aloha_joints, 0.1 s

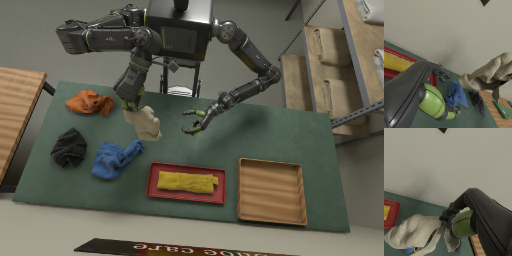R joints 115 25 -78 100 62 -112 85, 513 -108 415, 24 -10 -96, 89 -38 26, 0, tips 12 34 125, 23 46 124, 7 51 127, -10 43 56, -22 42 51. L joints 39 60 -53 123 39 -15 110, 467 73 223, 8 -98 -19, -100 -8 0, 62, tips 15 -8 124, 24 -86 126, 6 -85 125, -10 -40 66, -22 -39 60. Torso joints 459. Base. Camera 777 70 1005, -34 5 -94, -9 99 8
[0.688, 1.041, -0.932, 2.146, 0.683, -0.254, 1.917, 0.65, 0.015, -0.008, 0.124, 0.024, -0.086, 0.126, 0.006, -0.085, 0.125, -0.010, -0.040, 0.066, -0.022, -0.039, 0.060, 1.999, 0.436, -1.360, 1.752, 1.074, -1.951, 1.492, 0.00, 0.012, 0.034, 0.125, 0.023, 0.046, 0.124, 0.007, 0.051, 0.127, -0.010, 0.043, 0.056, -0.022, 0.042, 0.051, 0.459, 0.000, 0.000, 0.000]

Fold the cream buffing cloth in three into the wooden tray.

[0.676, 1.020, -0.906, 2.153, 0.672, -0.266, 1.934, 0.65, 0.015, -0.008, 0.124, 0.023, -0.086, 0.126, 0.006, -0.085, 0.125, -0.010, -0.040, 0.066, -0.021, -0.039, 0.060, 2.060, 0.398, -1.443, 1.674, 1.139, -1.957, 1.573, 0.00, 0.021, 0.077, 0.102, 0.016, 0.028, 0.114, 0.004, 0.030, 0.113, -0.011, 0.043, 0.056, -0.022, 0.042, 0.051, 0.459, 0.000, 0.000, 0.000]
